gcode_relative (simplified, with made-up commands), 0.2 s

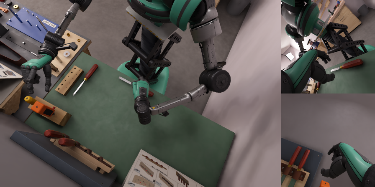R 640 11 1144, 65 61 -45, 48 13 87, 37, tips 15 12 124, 15 82 125, 6 44 74, -10 40 66, -21 39 60. L 320 219 952, -7 -42 -90, 79 53 -30, 45, tips 15 -17 125, 24 -76 125, 6 -76 125, -10 -40 66, -22 -40 60. Base. Camera 545 414 1732, -26 -21 -94, -70 71 4

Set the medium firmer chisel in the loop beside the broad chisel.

T1 G91 G1 X0.0 Y0.0 Z0.0 A0.0 B0.0 C0.0 S36.0
T2 G91 G1 X-13.6 Y-1.3 Z-12.0 A4.7 B-3.8 C-6.0 S44.5
